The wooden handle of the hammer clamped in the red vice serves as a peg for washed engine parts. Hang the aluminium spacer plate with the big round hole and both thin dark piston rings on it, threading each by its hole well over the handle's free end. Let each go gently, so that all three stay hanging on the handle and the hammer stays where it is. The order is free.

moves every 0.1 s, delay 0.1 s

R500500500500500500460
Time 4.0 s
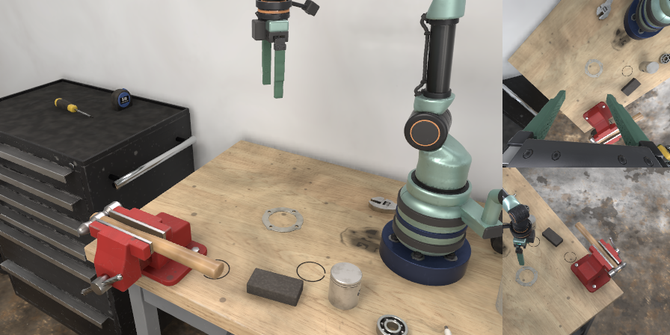C529 R510576473501600500523500403080

R503509493499501498460
R508523482497503494460
R512534473496505490461
R514541468496506487500
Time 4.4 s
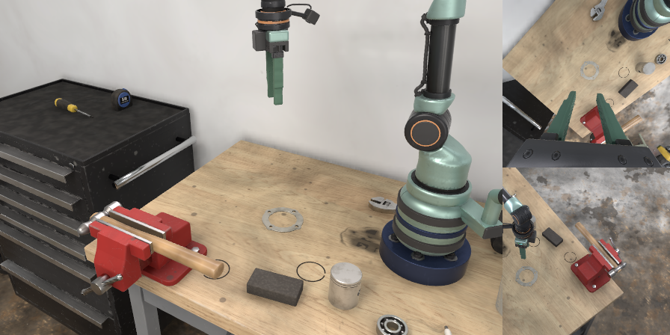C529 R512584466508600496518495402034

R515544466497506486500
R516544467498505486500
R516543468499504486500
R516543469500503485500
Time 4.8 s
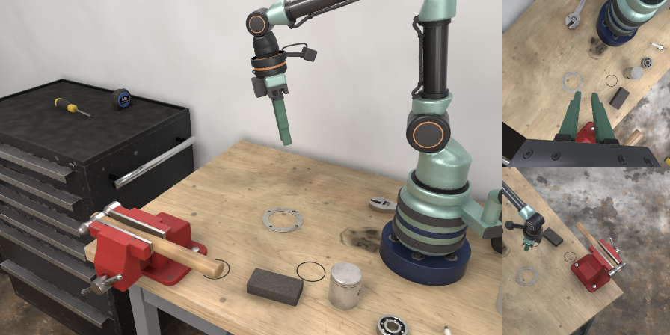C529 R517600453525596491510489401020

R515543469501502485500
R515542470503502486500
R516542470504501486500
R516543471505500486500
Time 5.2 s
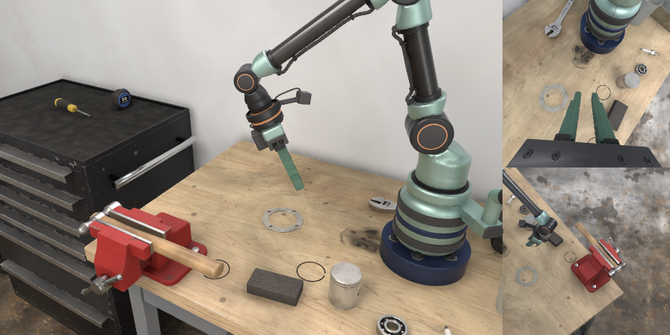C529 R524618439545589493505490401020

R514543473506499487500
R513544474507498488500
R510541480506498491500
R506535488504498495500
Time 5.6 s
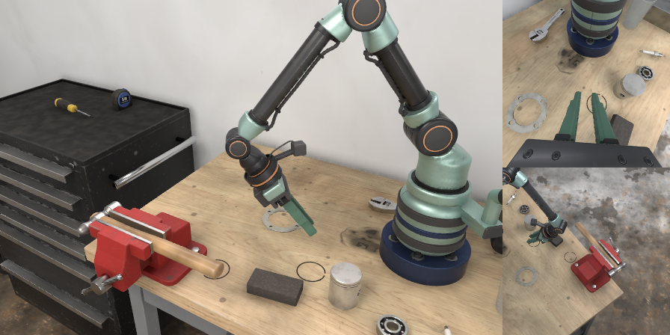C529 R530638426563578503506499400020

R502523496501499498500
R500510500
hold
hold
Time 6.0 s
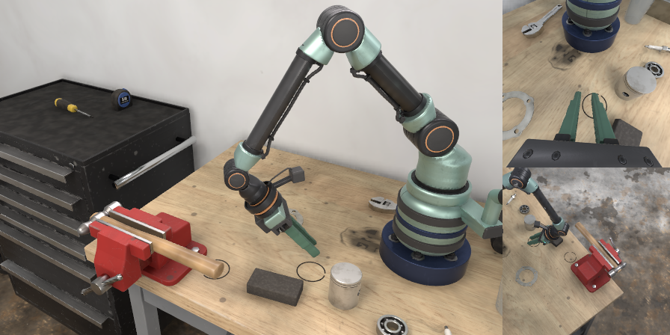C529 R531644425565576505507500400020

hold
R499502501
R498511502500502500500
R496519504
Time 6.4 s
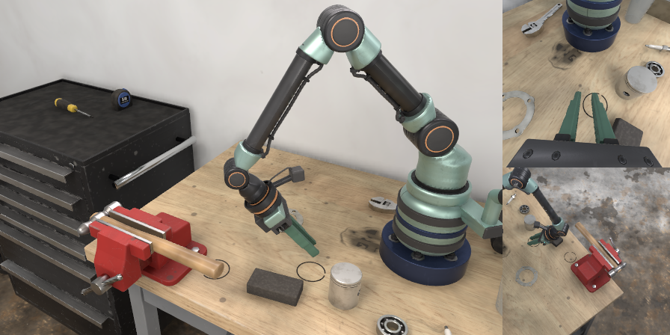C529 R530645426564577504506500400020

R497519503500502500500
R499514501
R500509500
R500506500
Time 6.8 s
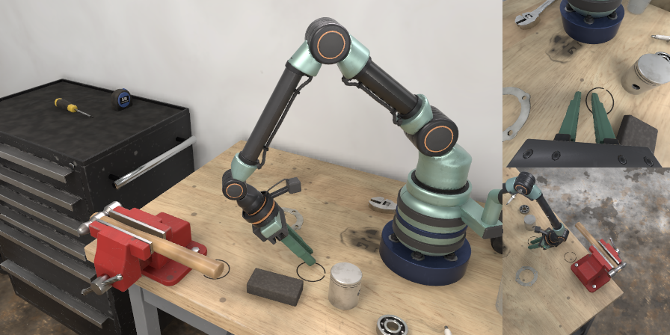C529 R529651426564576503505500400020

R499504500
hold
hold
hold
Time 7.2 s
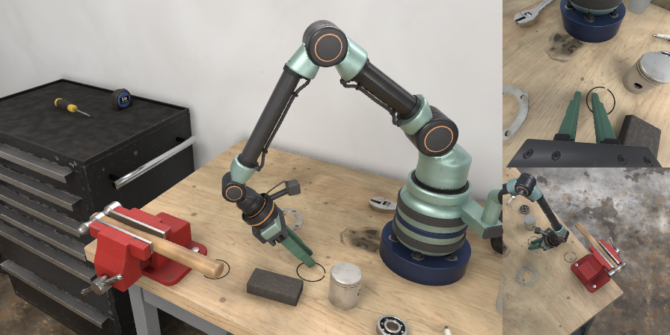C529 R529652427565576503505500400021

R500502499501500501479
hold
hold
hold
